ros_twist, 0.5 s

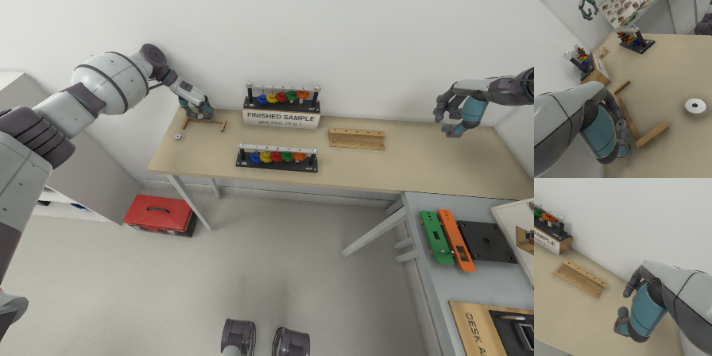R 683 -397 197, -1 0 -100, 100 4 -1, 11, tips 24 36 133, 26 80 135, 9 54 93. L 830 388 0, 9 -3 -100, 4 100 -3, 10, tips 24 -35 133, 26 -78 135, 9 -54 93. Base. Camera 204 10 577, 53 8 -84, 15 -99 0

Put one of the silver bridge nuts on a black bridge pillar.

right_twist: {linear: {x: 0.000, y: 0.000, z: 0.000}, angular: {x: 0.00, y: 0.00, z: 0.00}}
right_gripper: {position: 0.012}
right_thumb: {thumb_x: 0.000, thumb_y: 0.000, thumb_z: 0.000}
right_index: {index_x: 0.000, index_y: 0.000, index_z: 0.000}
right_middle: {middle_x: 0.000, middle_y: 0.000, middle_z: 0.000}
left_twist: {linear: {x: 0.000, y: -0.003, z: 0.020}, angular: {x: 0.00, y: 0.00, z: 0.00}}
left_gripper: {position: 0.000}
left_thumb: {thumb_x: 0.002, thumb_y: -0.019, thumb_z: -0.005}
left_index: {index_x: 0.002, index_y: 0.017, index_z: -0.007}
left_middle: {middle_x: 0.000, middle_y: 0.001, middle_z: -0.013}
cmd_vel: {linear: {x: 0.000, y: 0.000}, angular: {z: 0.000}}
